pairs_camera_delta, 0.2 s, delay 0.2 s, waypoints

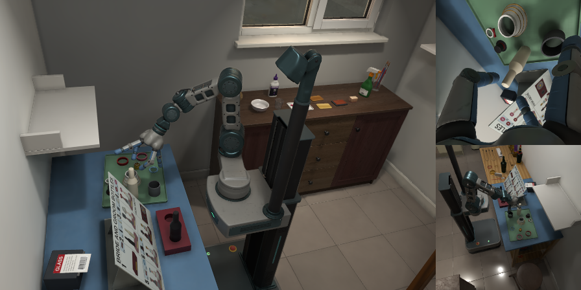R -346 74 1537, -56 81 16, 58 53 -62, 55, tips 0 -37 157, 124 0 138, 0 37 157, -124 0 138. Base. Camera 1211, 8 -80 -60

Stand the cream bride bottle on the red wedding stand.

position x=-14 y=+19 z=+4 rotation rx=-0.1 ry=-0.8 rz=-0.4 grip=-8 thumb thumb_x=+0 thumb_y=+3 thumb_z=+0 index index_x=+0 index_y=+0 index_z=+0 middle middle_x=+0 middle_y=-3 middle_z=+0 ring ring_x=+0 ring_y=+0 ring_z=+0 | base forward=+0 left=+0 turn_left=+0.0
